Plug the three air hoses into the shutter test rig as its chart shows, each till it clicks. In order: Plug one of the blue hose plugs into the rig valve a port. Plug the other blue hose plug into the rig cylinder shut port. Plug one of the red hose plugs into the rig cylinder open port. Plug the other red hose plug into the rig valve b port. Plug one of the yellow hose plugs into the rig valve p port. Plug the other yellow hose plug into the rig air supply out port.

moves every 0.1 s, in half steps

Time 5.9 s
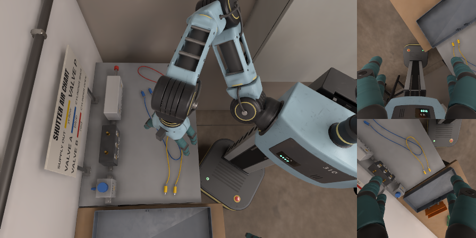C569 R502643297500600500583500445112t519434631i519566631m481566631r481434631e531603366 L561641221500600500417500555112t519566631i519434631m481434631r481566631e636602211

R504448500e498448498 L502450500e498450500
R504446500e500448498 L502448500e498448500
R504446502e500448498 L504446500e498448500
R504448502e498448500 L504446500e498448500
R504446502e498448500 L504446502e498448500
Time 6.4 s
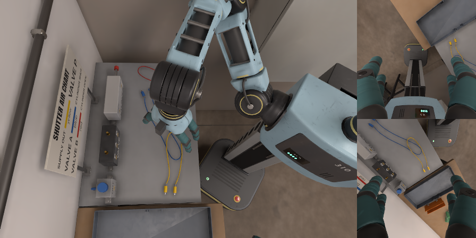C569 R502632297500600500583500445112t519434631i519566631m481566631r481434631e531592366 L561630221500600500417500555112t519566631i519434631m481434631r481566631e636591211

R504448500e498446498 L504448502e498448500
R502452500e498448500 L504454502e500450498
R502464500e498454500 L504464500e500456496
R504476502e498470502 L504478500e500470498
hold
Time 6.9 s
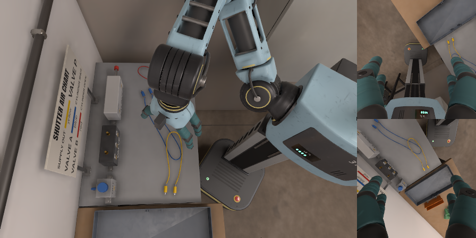C569 R502623297500600500583500445112t519434631i519566631m481566631r481434631e530582366 L561621221500600500417500555112t519566631i519434631m481434631r481566631e636581211

hold
R504498500
hold
hold
R498534482504490484500t500512500i500488500m500488500r500512500
R492570462506480466500
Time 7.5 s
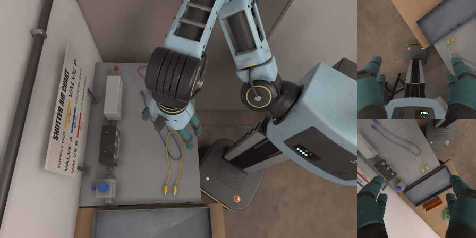C569 R502625295505600501585497447104t519440632i519560632m481560632r481440632e529581366 L562620221500600500417500555112t519566631i519434631m481434631r481566631e636580211

R484602444506472448500t500511500i500489500m500489500r500511500
R478612440502468440500t500510499i500490499m500490499r500510499
R474618442492470436500t500511498i500490499m500490499r500510499
R476618448480474434500t500511493i500489495m500489495r500511495
R476620454466482434500t500515485i500488488m500488488r500512488
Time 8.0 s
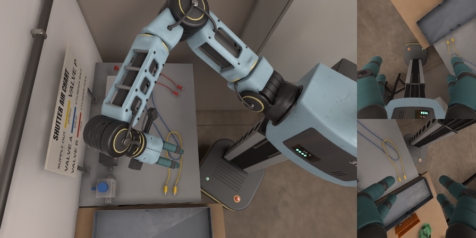C569 R497650283549587504583455468070t519458627i519544629m481544629r481456629e507592350 L561621220500600500417500555112t519566631i519434631m481434631r481566631e636580211

R476620460452490436500t500516483i500483482m500483482r500517482
R474620468438504444500t500513486i500486484m500486484r500514484
R470620476428516452500t500509491i500489488m500489488r500511488
R466616486420532466500t500508496i500491493m500491493r500509493
R464614494414546479500t500503498i500492496m500492496r500508496
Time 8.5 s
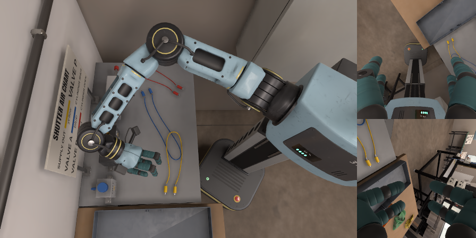C569 R491675275576554464557418497032t519477610i519525610m481525610r481475610e498615347 L561620221500600500417500555112t519566631i519434631m481434631r481566631e636580211

R462608506412566491500t500504499i500497498m500497498r500503498e545642596
R462604516414582501500i500496499m500496499r500504499
R462598528420598506500t500503499i500496498m500496498r500504498e621680617
R464592534428610512500t500501500i500499500m500499500r500501500
R464584544444620514500t500503499i500495498m500495498r500505498
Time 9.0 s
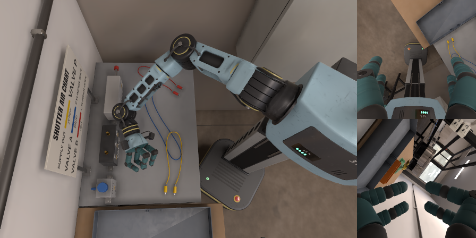C569 R481696278530513406562422509024t519480609i519520608m481520608r481480608e516648368 L561620221500600500417500555112t519566631i519434631m481434631r481566631e636580211

R464578550462628514500t500500501i500500501m500500501r500500501
R464572562486632508500
R464568572504632500500
R467560582522624488500t500499500
R471556590534616476500
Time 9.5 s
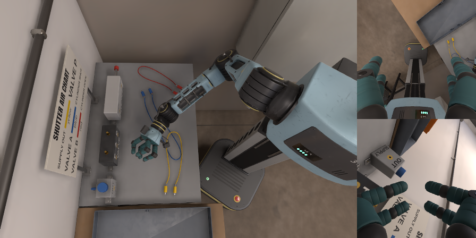C569 R471711292441511420548425455024t519480609i519520609m481520609r481480609e558671373 L561620221500600500417500555112t519566631i519434631m481434631r481566631e636580211

R473554596542604462500
R477552602544594454500
R481548608544584444500
R487546612540576440500
R491544614536568434500
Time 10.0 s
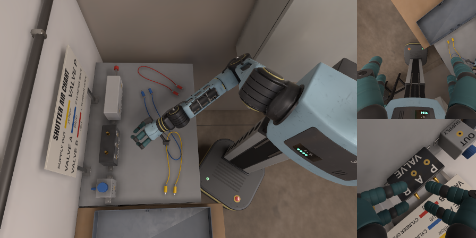C569 R466724317420555478480440422024t519480609i519520609m481520609r481480609e571672371 L561620221500600500417500555112t519566631i519434631m481434631r481566631e636580211

R495542618532562430500e426494512
R499538620526556426500
R501534622518548424500
R505530624506542422500
R507526624496538424500
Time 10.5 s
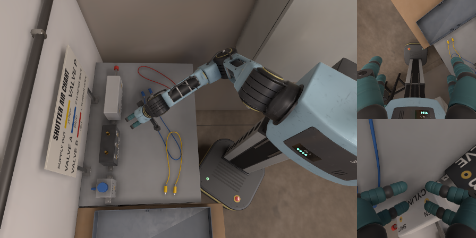C569 R466734344460591512429477434024t519480609i519520609m481520609r481480609e555669374 L561620221500600500417500555112t519566631i519434631m481434631r481566631e636580211

R513522626484536430500
R517520626476536440500
R527520624472534454500
R531520614474532466500
R526514578482522480500
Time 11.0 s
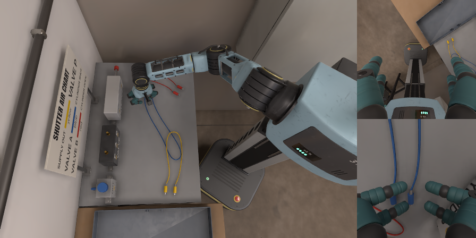C569 R471739370499600499410498456024t519480609i519520609m481520609r481480609e547666376 L561620221500600500417500555112t519566631i519434631m481434631r481566631e636580211

hold
hold
R502498502
hold
hold
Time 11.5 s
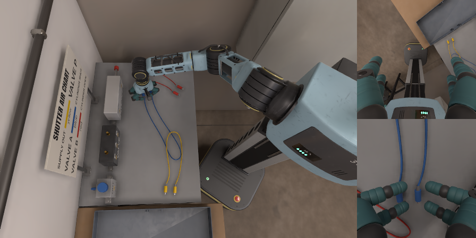C569 R472740373501600497409500459024t519480609i519520609m481520609r481480609e547666376 L561620221500600500417500555112t519566631i519434631m481434631r481566631e636580211

R502504500
R502508500
R502510500
R502510500502502498500
R500510500
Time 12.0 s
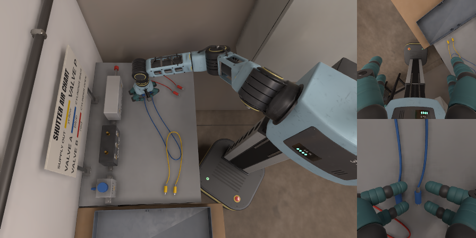C569 R472742373501600498409500459024t519480609i519520609m481520609r481480609e546666375 L561620221500600500417500555112t519566631i519434631m481434631r481566631e636580211

R500510500
R500512500
R500512500500502500500
R500510498
R502510500
